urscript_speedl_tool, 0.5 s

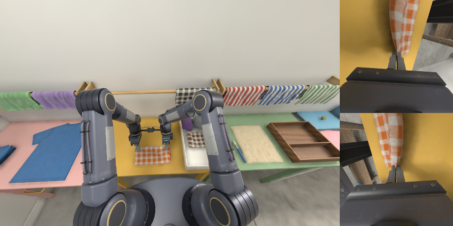R -23 742 331, 2 91 -42, -4 42 91, 3. L -214 742 322, 2 91 -42, 4 -42 -90, 3. Base. Head -3 49. Camera 803, 0 75 66, 100 0 0

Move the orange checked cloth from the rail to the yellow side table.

speedl(in_tool([0.001, 0.060, 0.021, 0.20, 0.01, 0.00]), a=5) # right
rq_move(247) # right
speedl(in_tool([0.000, -0.060, 0.020, -0.18, 0.01, 0.01]), a=5) # left
rq_move(247) # left
set_base([0.000, 0.000, 0.000])
set_head([0.00, 0.00])
